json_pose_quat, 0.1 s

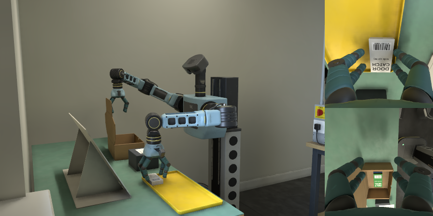R 500 -212 212, -1 0 -100, -100 0 1, 62, tips 19 -39 131, 19 39 131, -19 39 131, -19 -39 131. L 480 451 30, 0 0 -100, 100 9 0, 58, tips 19 37 131, 19 -37 131, -19 -37 131, -19 37 131. Base. Camera 815 1548 456, -32 -94 -13, -95 32 -1
{"right": {"position": [0.500, -0.212, 0.212], "rotation": [0.001, 0.706, -0.708, -0.004], "gripper": 0.062, "thumb": [0.019, -0.039, 0.131], "index": [0.019, 0.039, 0.131], "middle": [-0.019, 0.039, 0.131], "ring": [-0.019, -0.039, 0.131]}, "left": {"position": [0.480, 0.451, 0.030], "rotation": [0.001, -0.674, -0.739, 0.000], "gripper": 0.058, "thumb": [0.019, 0.037, 0.131], "index": [0.019, -0.037, 0.131], "middle": [-0.019, -0.037, 0.131], "ring": [-0.019, 0.037, 0.131]}, "base": [0.000, 0.000, 0.000]}

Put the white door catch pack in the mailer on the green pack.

{"right": {"position": [0.499, -0.212, 0.212], "index": [0.019, 0.040, 0.131], "ring": [-0.019, -0.040, 0.131]}, "left": {"position": [0.466, 0.450, 0.029], "rotation": [0.001, -0.674, -0.739, 0.001], "gripper": 0.061, "thumb": [0.019, 0.038, 0.131], "index": [0.019, -0.039, 0.131], "middle": [-0.019, -0.039, 0.131], "ring": [-0.019, 0.039, 0.131]}}
